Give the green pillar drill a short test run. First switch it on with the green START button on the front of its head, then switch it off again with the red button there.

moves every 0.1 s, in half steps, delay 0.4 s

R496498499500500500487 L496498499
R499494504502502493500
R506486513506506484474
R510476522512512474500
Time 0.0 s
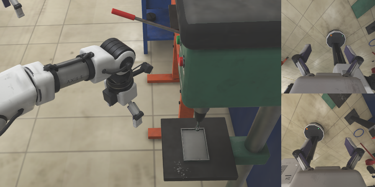C550 R481668369500600500571500430096e422599318 L369660491500600500571500429096e313594436

R514470527514516467485 L496500499
R516468529515516463500
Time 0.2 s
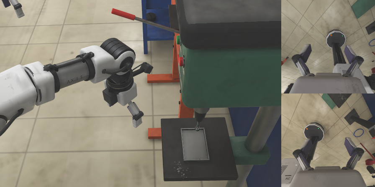C550 R481668369500600500571500430089e422599318 L369660491500600500571500429096e313594436

R517468531516516460484
R517468531516516460500
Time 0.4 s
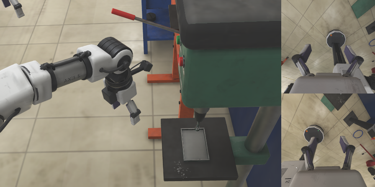C550 R482667370506600502569498428069e421598318 L369660491500600500571500429096e313594436

R517468531516516460484
R519466530516516460500
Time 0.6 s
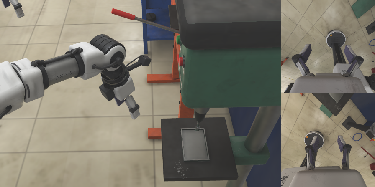C550 R484664373517598506565494424056e418596317 L369660491500600500571500429096e313594436

R519466530516516460485
R517466531516518460500
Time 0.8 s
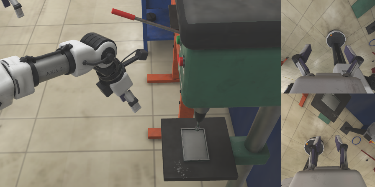C550 R486661376529595510560490420042e414594317 L368660491500600500571500430096e313594436

R516468529516518460488
R516466529516518460500
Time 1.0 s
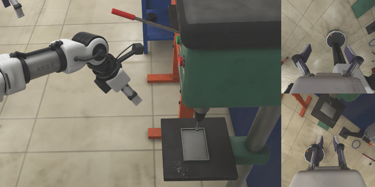C550 R488658379541590513554487417029e411593317 L369660491500600500571500429096e313594436

R518466528516516460495
R516466529516516460500
